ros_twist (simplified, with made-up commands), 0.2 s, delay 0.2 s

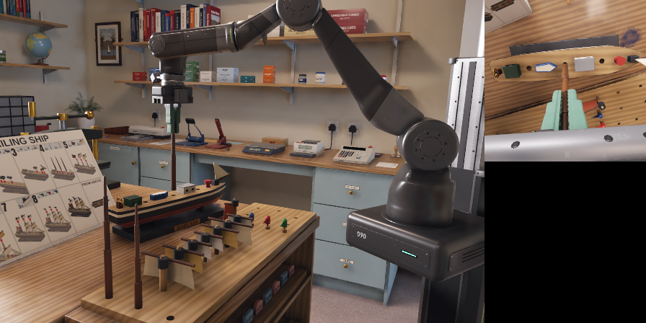R 456 -533 283, 0 0 -100, -96 -28 0, 7. Base. Camera 927 534 403, -55 -82 -18, -83 55 3

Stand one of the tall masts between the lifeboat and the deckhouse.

twist: {linear: {x: 0.001, y: 0.001, z: -0.023}, angular: {x: 0.00, y: 0.00, z: 0.00}}
gripper: {position: 0.000}
cmd_vel: {linear: {x: 0.000, y: 0.000}, angular: {z: 0.00}}
